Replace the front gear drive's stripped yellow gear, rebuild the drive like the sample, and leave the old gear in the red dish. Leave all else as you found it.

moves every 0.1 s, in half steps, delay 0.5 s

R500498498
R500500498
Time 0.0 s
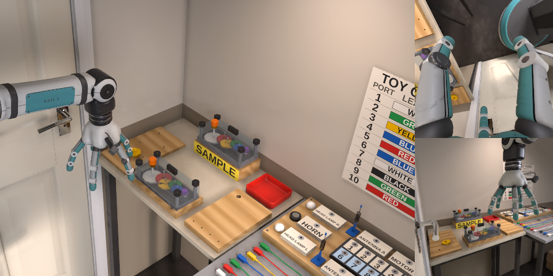C535 R440722525500600500411500546158t500410647i585472647m553573647r447573647l415472647e366652455

hold
Re500488500
Re500480502
Re502478502
Re502476502
Re502472502
R500500498e503468503
Re503466503
Re505464503
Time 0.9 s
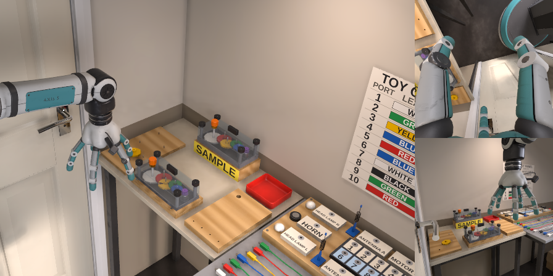C535 R440723525500600500411500546158t500410647i585472647m553573647r447573647l415472647e367649456

Re505462505
Re505460505
Re508460506
Re508460506
Re508462506
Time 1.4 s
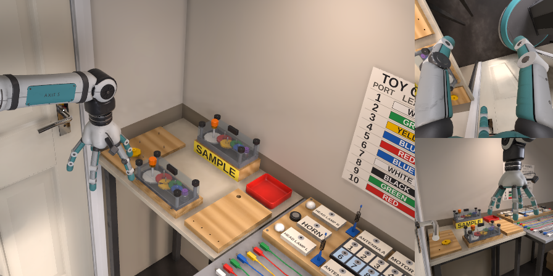C535 R440723525500600500411500546158t500410647i585472647m553573647r447573647l415472647e368640457

Re508464506
Re508464508
Re510462508
Re510462510
Re508466508
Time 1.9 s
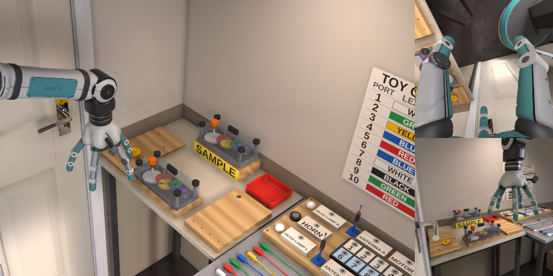C535 R440723525500600500411500546158t500410647i585472647m553573647r447573647l415472647e369631458

Re508474506
R500496498e505480505
Re505482503
hold
Re502490502
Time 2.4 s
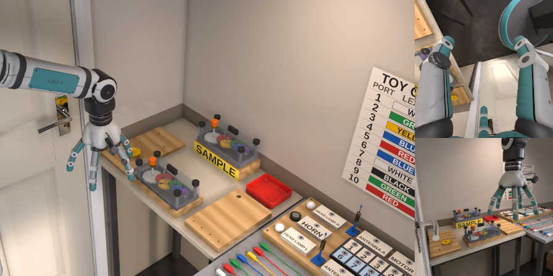C535 R440723525500600500411500546158t500410647i585472647m553573647r447573647l415472647e372621461

hold
hold
hold
hold
B501500500
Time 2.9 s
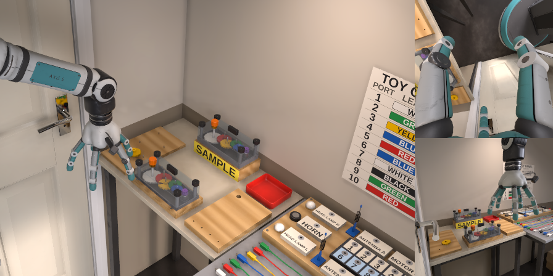C535 R440723525500600500411500546158t500410647i585472647m553573647r447573647l415472647e374615462

B506497500
B514494500
B522490500
B530486499
B537483499
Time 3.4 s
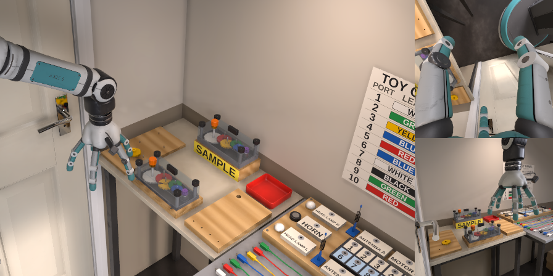C535 R440723525500600500411500546158t500410647i585472647m553573647r447573647l415472647e374615462

B543481499
R502500500 B547479499
B549478499
B551477499
B551477499
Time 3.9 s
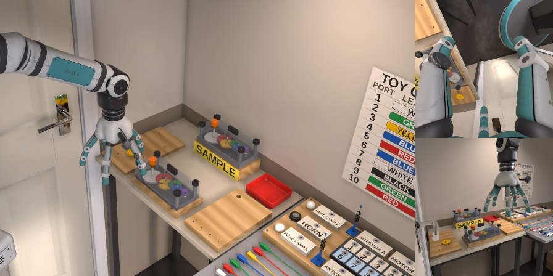C535 R452722534500600500411500546158t500410647i585472647m553573647r447573647l415472647e386615472

B550477499
B547479499
B543481500
B537483500
B530486499
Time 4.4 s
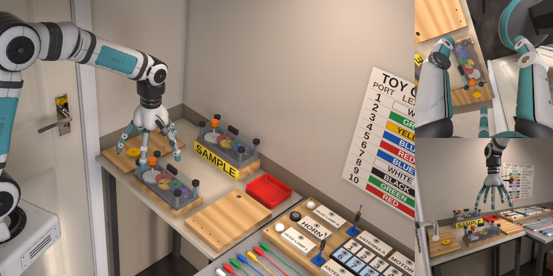C535 R476723552500600500411500546158t500410647i585472647m553573647r447573647l415472647e409615490

B523490499
B515494500
hold
hold
hold
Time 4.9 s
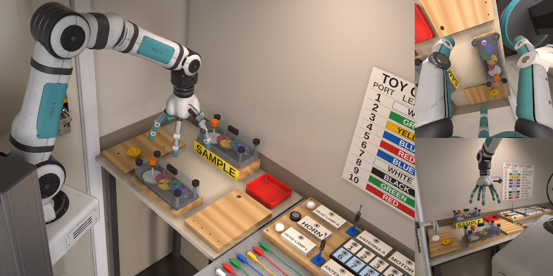C535 R496723567500600500411500546158t500410647i585472647m553573647r447573647l415472647e428615505

hold
hold
hold
hold
hold
